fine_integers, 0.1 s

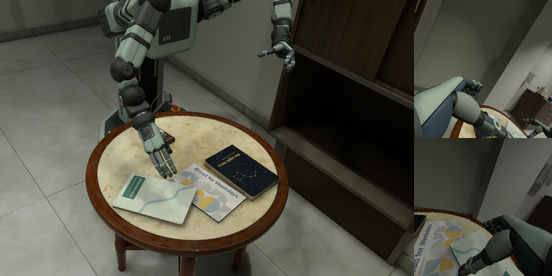R 606 -356 658, 37 39 -84, 84 -52 13, 81, tips 13 -10 103, 18 89 104, 3 90 105, -11 90 102. L 535 89 818, 10 -99 -13, -99 -9 -7, 81, tips 13 10 103, 18 -89 104, 3 -89 105, -11 -90 102. Camera 1216 -830 1340, -57 56 -61, 64 76 10
60591,-35591,65846,-24898,-14428,-8050,8060,1251,-1041,10327,1775,8903,10426,331,8964,10527,-1055,8993,10217,53522,8903,81756,13528,-13073,12614,8060,1260,1027,10332,1776,-8897,10428,332,-8946,10526,-1057,-9014,10208

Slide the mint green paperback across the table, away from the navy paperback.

65676,-34773,63242,-25041,-12819,-9417,8060,1251,-1032,10330,1776,8896,10428,329,8961,10529,-1056,8987,10219,53529,8889,81749,13518,-13084,12621,8060,1260,1026,10332,1776,-8898,10428,332,-8946,10526,-1057,-9014,10208
